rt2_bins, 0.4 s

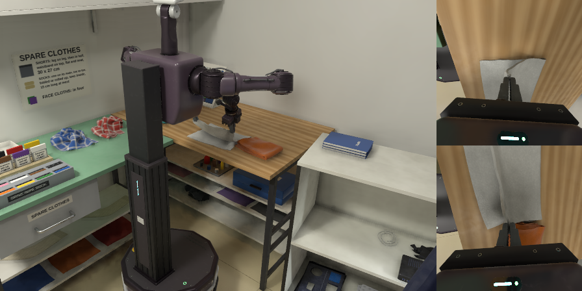R 414 -75 899, 30 15 -94, 95 0 30, 4. L 404 181 898, 30 -16 -94, 95 0 30, 3. Base. Camera -1008 -1139 1661, 70 57 -43, 64 -77 2

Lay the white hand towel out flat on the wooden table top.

0 108 126 106 130 115 130 241 106 127 106 126 114 128 249 128 128 128
